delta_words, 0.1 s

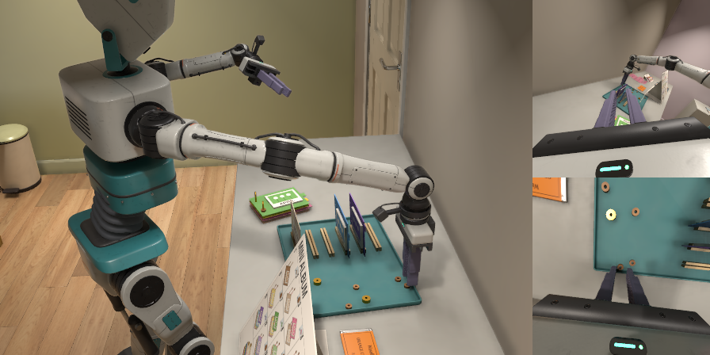R 294 907 1109, 1 100 0, -9 0 100, 25. L 15 642 1693, 51 20 -84, -69 -48 -54, 22. Base. Camera 1761, -3 49 87, 100 6 0

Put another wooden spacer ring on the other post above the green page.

R left 8 up 1 away 5 cw 6 L right 0 B500500500
